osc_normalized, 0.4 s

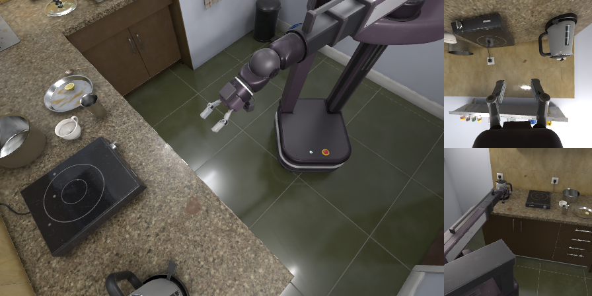R 552 -647 696, 52 -70 -48, 80 60 0, 42. Camera 873 -586 1171, -46 -5 -89, -3 100 -4

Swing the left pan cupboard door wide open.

[-0.002, -0.001, -0.262, 0.025, 0.019, 0.000, -0.21]
